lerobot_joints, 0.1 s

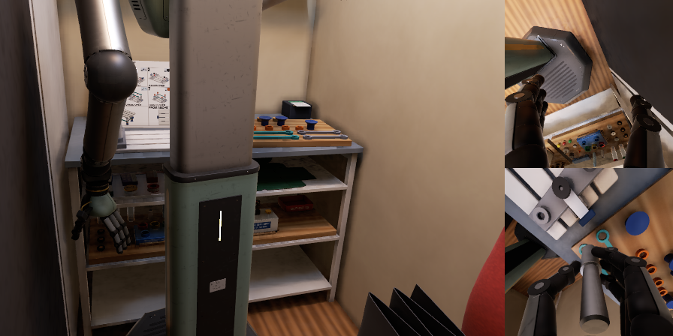R joints 92 55 -119 117 -65 -11 -162, 418 -289 971, 0 -1 -100, 66 -75 1, 26, tips 0 -20 144, 23 13 145, 0 23 148, -23 13 145. L joints -49 1 0 98 0 -49 -131, 75 250 671, 0 2 -100, 66 75 2, 126, tips 0 76 145, 23 -74 147, 0 -74 147, -23 -74 147. Torso joints 899. Base. Camera -1014 407 1301, 81 -47 -35, -48 -87 6
{"right_j1.pos": 92.2, "right_j2.pos": 54.9, "right_j3.pos": -119.5, "right_j4.pos": 116.7, "right_j5.pos": -65.0, "right_j6.pos": -11.5, "right_j7.pos": -162.3, "right_grip.pos": 20, "right_thumb_x.pos": 0.0, "right_thumb_y.pos": -20.1, "right_thumb_z.pos": 144.0, "right_index_x.pos": 23.0, "right_index_y.pos": 12.9, "right_index_z.pos": 144.7, "right_middle_x.pos": 0.0, "right_middle_y.pos": 23.3, "right_middle_z.pos": 147.6, "right_ring_x.pos": -23.0, "right_ring_y.pos": 13.4, "right_ring_z.pos": 144.7, "left_j1.pos": -49.5, "left_j2.pos": 1.4, "left_j3.pos": 0.3, "left_j4.pos": 98.0, "left_j5.pos": 0.3, "left_j6.pos": -48.7, "left_j7.pos": -130.9, "left_grip.pos": 100, "left_thumb_x.pos": 0.0, "left_thumb_y.pos": 75.7, "left_thumb_z.pos": 144.9, "left_index_x.pos": 23.0, "left_index_y.pos": -74.1, "left_index_z.pos": 146.5, "left_middle_x.pos": 0.0, "left_middle_y.pos": -74.1, "left_middle_z.pos": 146.5, "left_ring_x.pos": -23.0, "left_ring_y.pos": -74.0, "left_ring_z.pos": 146.5, "t1.pos": 899.1, "forward.pos": 0.0, "left.pos": 0.0, "turn_left.pos": 0.0}

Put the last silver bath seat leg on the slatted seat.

{"right_j1.pos": 90.8, "right_j2.pos": 47.3, "right_j3.pos": -117.7, "right_j4.pos": 117.3, "right_j5.pos": -65.6, "right_j6.pos": -12.1, "right_j7.pos": -161.5, "right_grip.pos": 9, "right_thumb_x.pos": 0.0, "right_thumb_y.pos": -13.6, "right_thumb_z.pos": 141.9, "right_index_x.pos": 23.0, "right_index_y.pos": 13.0, "right_index_z.pos": 145.1, "right_middle_x.pos": 0.0, "right_middle_y.pos": 9.8, "right_middle_z.pos": 143.6, "right_ring_x.pos": -23.0, "right_ring_y.pos": 13.9, "right_ring_z.pos": 144.9, "left_j1.pos": -49.5, "left_j2.pos": 1.4, "left_j3.pos": 0.3, "left_j4.pos": 97.9, "left_j5.pos": 0.2, "left_j6.pos": -48.6, "left_j7.pos": -130.9, "left_grip.pos": 100, "left_thumb_x.pos": 0.0, "left_thumb_y.pos": 75.8, "left_thumb_z.pos": 144.9, "left_index_x.pos": 23.0, "left_index_y.pos": -74.1, "left_index_z.pos": 146.5, "left_middle_x.pos": 0.0, "left_middle_y.pos": -74.1, "left_middle_z.pos": 146.5, "left_ring_x.pos": -23.0, "left_ring_y.pos": -74.1, "left_ring_z.pos": 146.5, "t1.pos": 899.4, "forward.pos": 0.1, "left.pos": 0.0, "turn_left.pos": 0.0}
